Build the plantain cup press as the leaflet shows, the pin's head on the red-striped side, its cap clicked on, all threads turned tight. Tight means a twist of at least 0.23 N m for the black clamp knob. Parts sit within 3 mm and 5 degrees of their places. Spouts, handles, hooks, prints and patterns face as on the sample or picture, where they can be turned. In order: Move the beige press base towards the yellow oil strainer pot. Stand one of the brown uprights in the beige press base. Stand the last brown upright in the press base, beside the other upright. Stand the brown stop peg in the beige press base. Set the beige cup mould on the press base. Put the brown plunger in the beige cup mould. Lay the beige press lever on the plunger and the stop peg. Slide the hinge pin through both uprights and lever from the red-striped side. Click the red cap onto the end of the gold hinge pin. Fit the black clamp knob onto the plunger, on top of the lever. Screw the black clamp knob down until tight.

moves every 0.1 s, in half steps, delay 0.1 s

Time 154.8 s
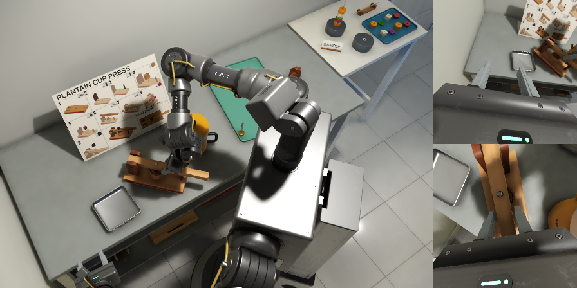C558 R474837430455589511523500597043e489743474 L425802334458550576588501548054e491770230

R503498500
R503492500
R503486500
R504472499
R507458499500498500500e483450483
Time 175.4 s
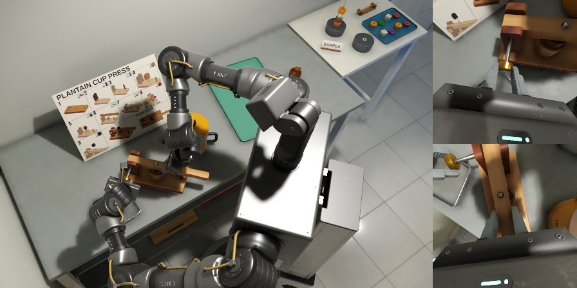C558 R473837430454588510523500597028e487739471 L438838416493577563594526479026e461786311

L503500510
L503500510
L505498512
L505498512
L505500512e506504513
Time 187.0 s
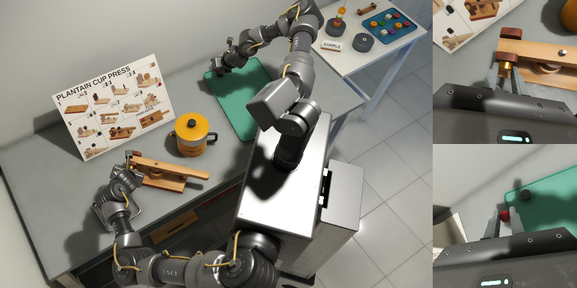C558 R520827548466582546592521532020e594729519 L441838427492577563594526479026e462785323

R425480412463506503500
R426482413464506501500
R426484410464506501500
R427486408464504501500e434506509
R426488410466504503500e432510503
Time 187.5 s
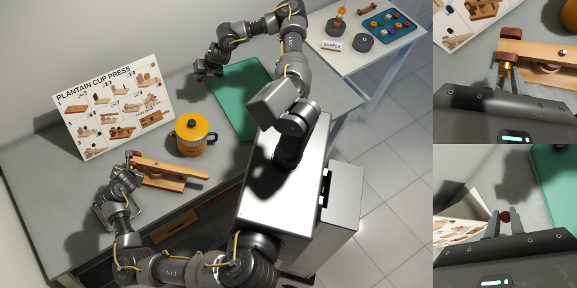C558 R502822525465592519593531519020e582732522 L441838427492577563594526479026e462785323

R426490410466506503500e433512502
R431496409464506501500e433514499
R428496409464504501500
R428500409465504499500
R428502409466504497500
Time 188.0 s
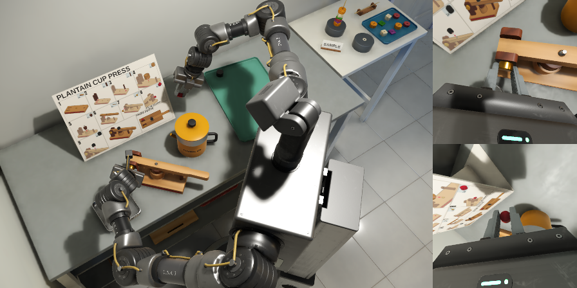C558 R483820502464593492593536504020e564735522 L441838427492577563594526479026e462785323

R429504411467506499500
R432508411467506499500
R431512409467504499500
R432518411467504499500e432530476
R433526412467504499500
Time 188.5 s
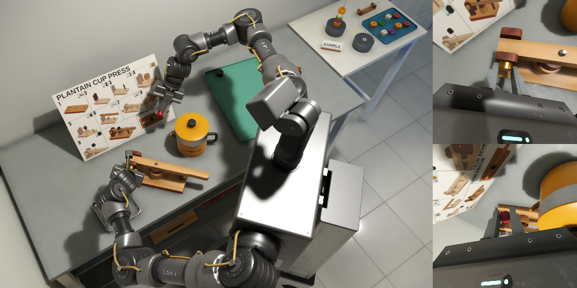C558 R465821479465587466594533489020e545742518 L441838427492577563594526479026e462785323

R439536416469504497500
R448544423475504498500
R457548437480502498500
R470548452489502499500
R479542466494502500500
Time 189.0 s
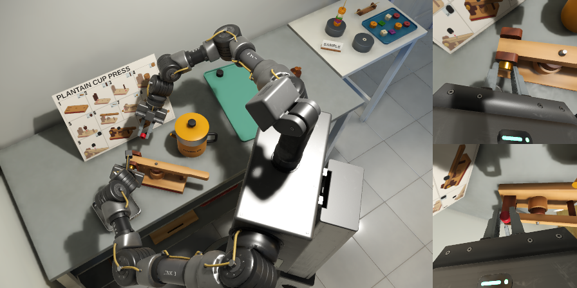C558 R450831458466577446594527479020e530753509 L441838427492577563594526479026e462786323

R490530479
R497518490
R500508497
hold
hold
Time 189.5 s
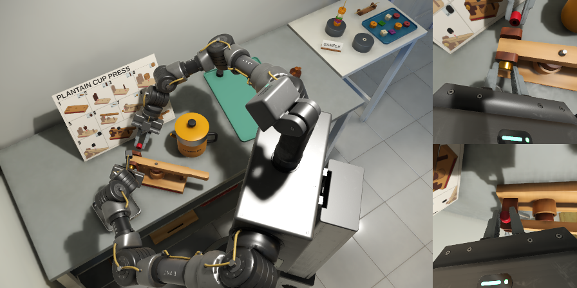C558 R447838453466576445594526478020e526759505 L441838427492577563594526479026e462785323

R497500497
R498500494
R497500490
R497498487
R497498484
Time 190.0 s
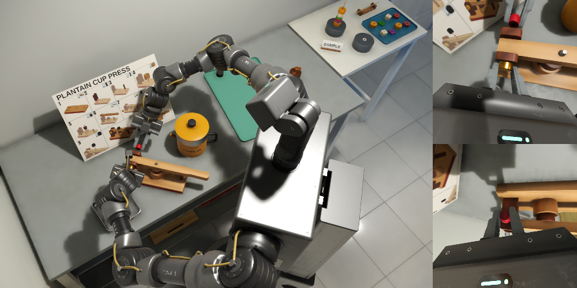C558 R446838451466576445594526478020e525759504 L441838427492577563594526479026e462785323

R498500486
R497500487
R497500487
R498500488
R498498491501498502500
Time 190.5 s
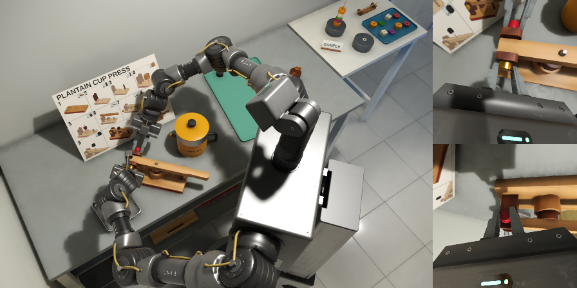C558 R445838448466576445594526478020e524760503 L441838427492577563594526479026e462785323

R498500494 L501500502
R498500494500500500500 L501500504
R498500491 L502500506
R498498488 L502500509
R497498484 L505500512
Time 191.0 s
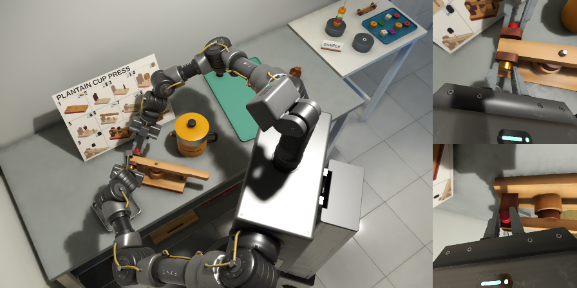C558 R445838447466577446594526478020e523760503 L441838427492577563594526479026e462785323

R496498480 L504500515
R495498478 L506500516
L504500517
hold
R493500477
L506500519
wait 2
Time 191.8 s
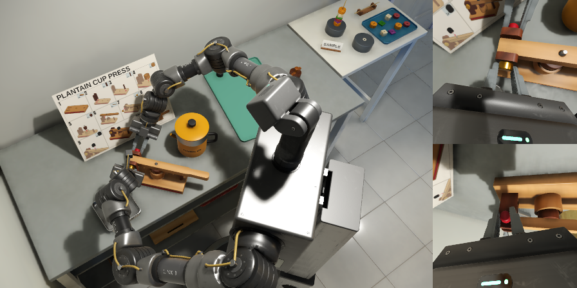C558 R445838447466577446594526478020e523760503 L441838427492578562594526479026e462785323

R496500485 L503500510
R499500493 L503500503
R499500496 L501500502
R499500498500500500516 L502500499502500499516
R499500498500500500500
hold
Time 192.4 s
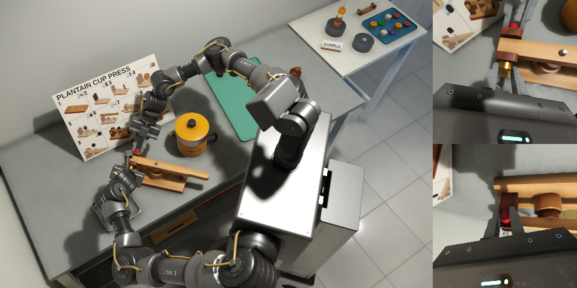C558 R445838447466577445594526479021e523760503 L441838427492577563594526479027e462785323

R500500500
L499498498
R502496506 L500494494
R505490512 L501488489
R511480522 L502478480
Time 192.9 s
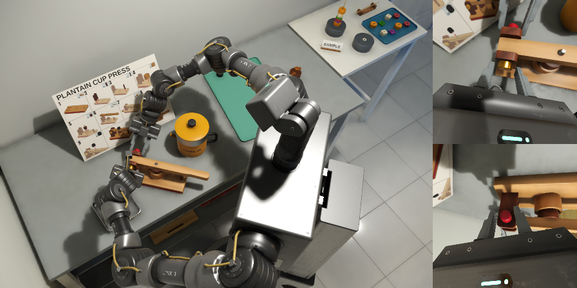C558 R445838447466576445594526478036e523760503 L441838426493577563594526479042e462785322

R516472531 L504466473
R523462546503498500500 L517452467500498497500
R532458557506496500500e533458532 L531444466500496494500
R543458569510494499500e538450536 L554442467499494493500e499504477
R552462579514492498500 L573442472499492490460
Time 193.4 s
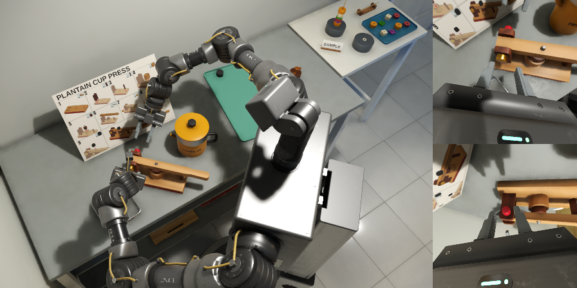C558 R451829458467578447594527481036e529753509 L445827419493577563595524482042e460784315

R560468589517488499500 L591450475499490490460
R565476592517488499518 L601460480500490487460e490486501
R565480595517488499500 L610472485500490487469e475466505
R568484595519486497500 L612478486500488487500e466450516
R568490595517486496500 L614488489498488486500e468446533
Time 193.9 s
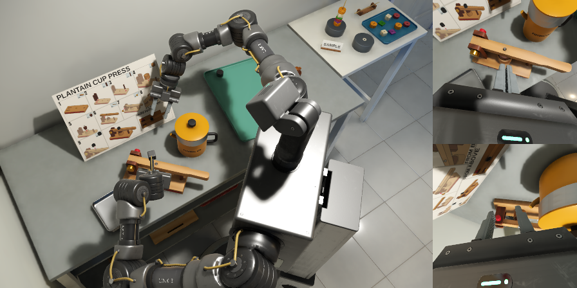C558 R467822482472585456596528494049e543742517 L470816413494578563598515490000e458782313

R568492595517488496500 L616496491498490486500e473444549
R569494594517488496500 L611510495498490486500e485452560
R569496594517486496500 L602520500500490487500e506482563
R569500594517486496500 L584528503498492488500
R569502594517486496500 L561530504498494491500
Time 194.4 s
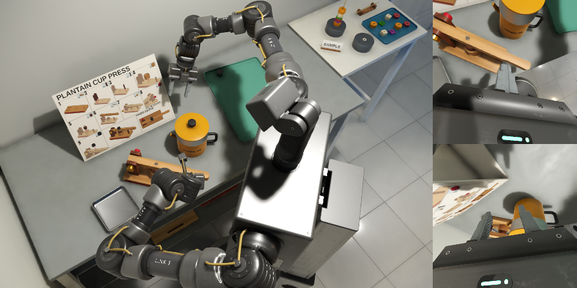C558 R484821506480592467596525510054e555735521 L497818412497578562600504500000e454772325

R570504595519486494500 L537526503499496496500
R569506594519486494500 L517518501
R569508594518486493500 L506510500
R569512594516484494500
R568516592516484494500
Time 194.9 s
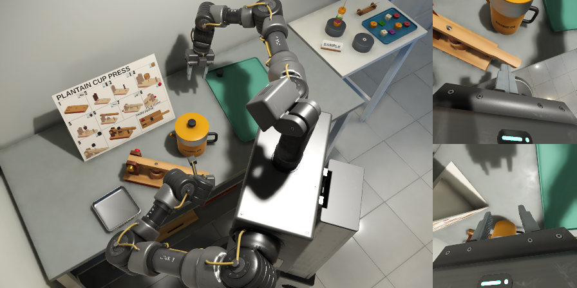C558 R503822531488597479595518526054e563732522 L504823413497579561600501503000e458777330

R569520594518484493500
R569526591518484493500e501498502
R568530589516484491500
R560538583516486491500
R551546572515488493500
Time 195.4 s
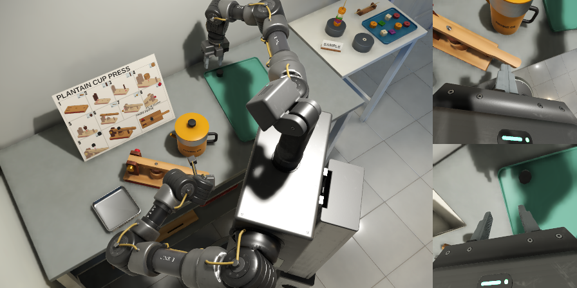C558 R521828555496600492591507541054e564732522 L504822413498579561600501503000e458777330

R539548556513490494500
R530544538509492495500
R515534521
R508522509
R503510503503500500500
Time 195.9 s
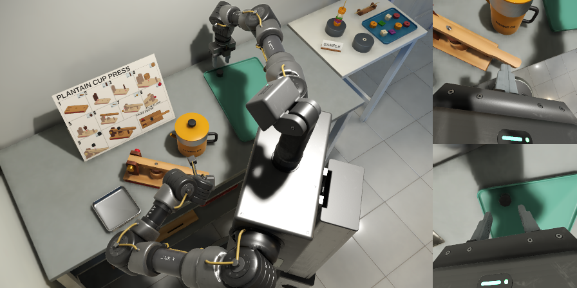C558 R529839566500600499588501547054e559739521 L504823413498579561600501503000e458777330

hold
hold
hold
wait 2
R499498498
R497498497
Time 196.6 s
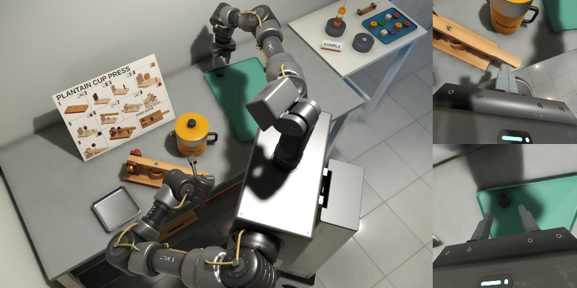C558 R529840566500600500588500548054e559739521 L504823413498579561600501503000e458777330

hold
hold
R500500500
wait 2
R500508500 L501506502
R500518500 L501516504
R498532501 L501530507
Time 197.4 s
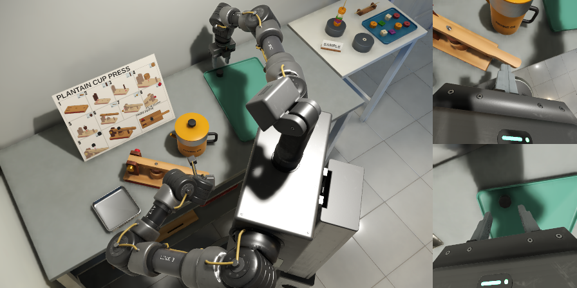C558 R529840566500600500588500547054e559740521 L504823413498579561600501503000e459778329

R500544503 L501542510500498500500
R498548504 L502546512
R500546503 L502542512
R500538500 L501536510
R500530500 L501528507
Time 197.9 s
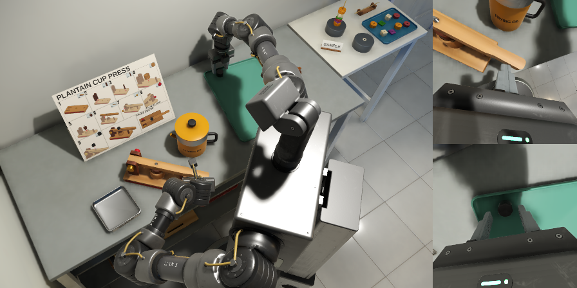C558 R528851567500600500588500548054e552748518 L505833416497579561600501504000e464786325

R500520500 L501518504
R500514500 L501512502
L500506500
hold
hold
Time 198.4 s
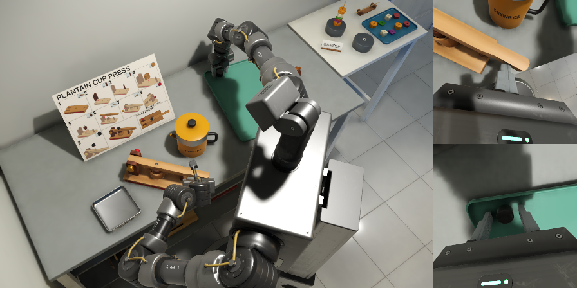C558 R528856567500600500588500548054e549753516 L505838417497579561600501504000e466789323

R500500500500500500460
R499500498500500500460
R499500498500500500460
hold
hold
hold
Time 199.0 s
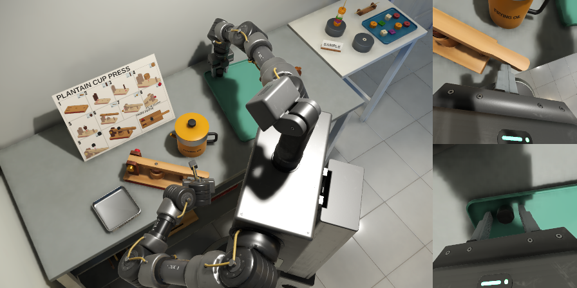C558 R528856567500600500588500547054e549753516 L505838417497579561600501504000e466789323

R502498499500500500460
hold
hold
hold
R500496500
R500488500
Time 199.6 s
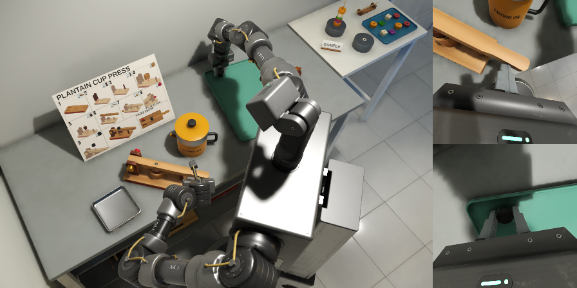C558 R528856566500600500588500547032e550753516 L505838417497579561600501504000e466789323

R500480500
R500472500
R500470500
R499474498
R502482499
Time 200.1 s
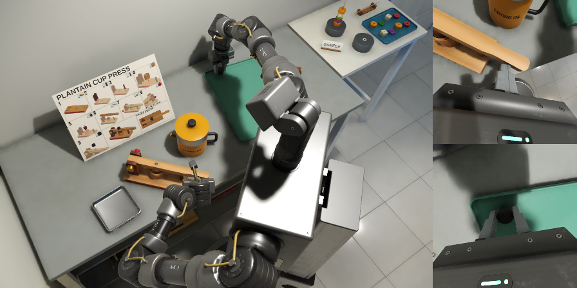C558 R528851567500600500588500547032e553748518 L505838417497579561600501504000e466789323

hold
hold
R500498500
hold
hold
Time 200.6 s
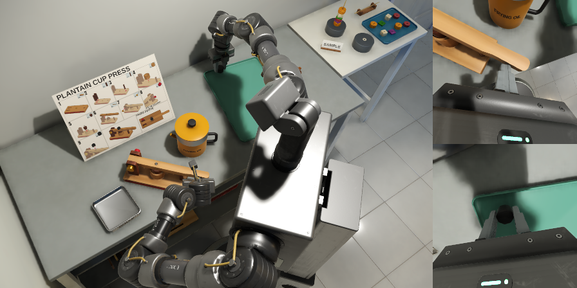C558 R528849567500600500588500547032e554746519 L505838417497579561600501504000e466789323

R503494497
R506486495
R509472489
R513458481500498500500
R515440469498494501500
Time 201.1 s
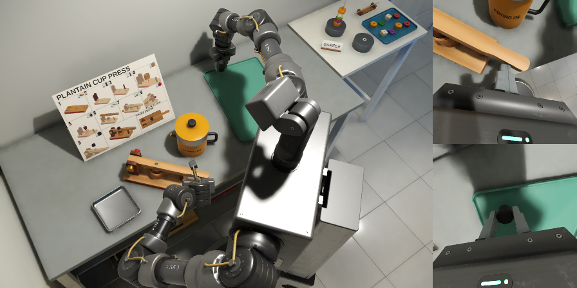C558 R530845565500600500588500548032e557743520 L505838417497579561600501504000e466789323

R514428454498490501500
R506420440500482500500
R500422429499476498500
R491428418499472498500
R484436414497470500500
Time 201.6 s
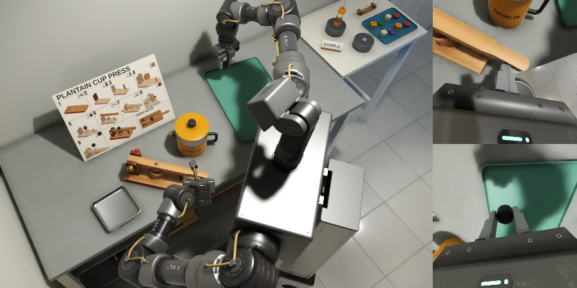C558 R532826551500600500580500560032e577731522 L505838417497579561600501504000e466789323

R476442410497468500500
R471448407499466498500
R464456402499464498500
R461462402499464498500
R458466402497466500500
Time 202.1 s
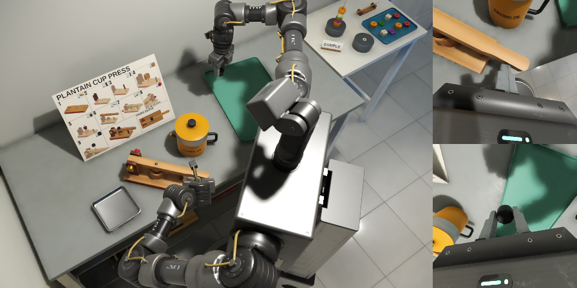C558 R525813528500600501559500581032e582728522 L505838417497579561600501504000e466789323

R456470401497466500500e454490505
R456476401499464498500e440486504 Le500496497
R451478400499462498500e428484501
R448482402499464498500e418476499
R447484403499464498500e404462492
